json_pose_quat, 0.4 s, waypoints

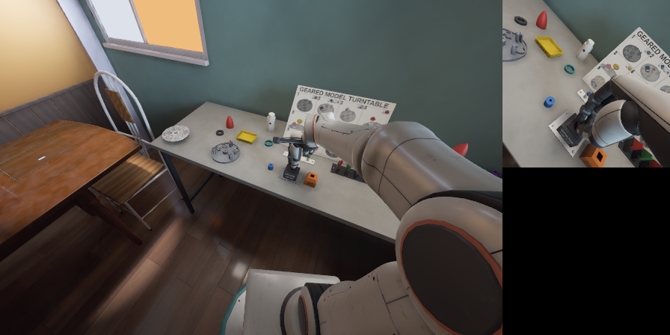R 569 27 91, -1 -1 -100, 100 -3 -1, 3, tips 21 55 176, 34 77 178, 9 82 176, -14 57 86, -30 57 77. Camera 20 163 635, 68 6 -73, 8 -100 0
{"arm": {"position": [0.569, 0.027, 0.091], "rotation": [0.001, -0.717, -0.697, 0.005], "gripper": 0.003, "thumb": [0.021, 0.055, 0.176], "index": [0.034, 0.077, 0.178], "middle": [0.009, 0.082, 0.176], "ring": [-0.014, 0.057, 0.086], "little": [-0.030, 0.057, 0.077]}}

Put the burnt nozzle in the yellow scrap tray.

{"arm": {"position": [0.571, 0.026, 0.095], "rotation": [0.000, -0.610, -0.793, 0.001], "gripper": 0.000, "thumb": [0.023, 0.072, 0.171], "index": [0.032, 0.069, 0.175], "middle": [0.009, 0.078, 0.174], "ring": [-0.015, 0.059, 0.081], "little": [-0.030, 0.059, 0.073]}}
